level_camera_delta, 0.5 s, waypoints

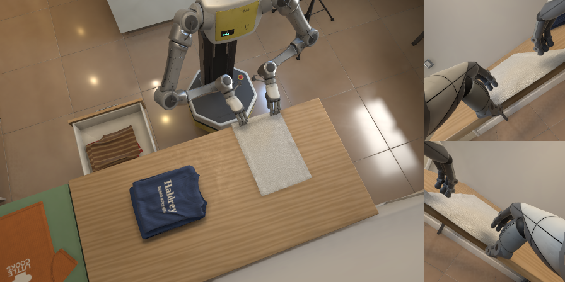R 175 1624 699, 25 87 -42, 37 -49 -79, 47, tips 13 19 134, 25 82 135, 6 82 135, -11 83 131. L 341 1625 758, 8 88 -47, -22 48 85, 47, tips 13 -19 134, 25 -82 136, 6 -82 135, -12 -83 132. Base. Camera 2459, 0 94 33, 100 0 0

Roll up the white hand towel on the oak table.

R500523500470500489498t500502500i500500500m500498500r500499500 L500523500470500489499t500500500i500502500m500501500r500501500 B500500500
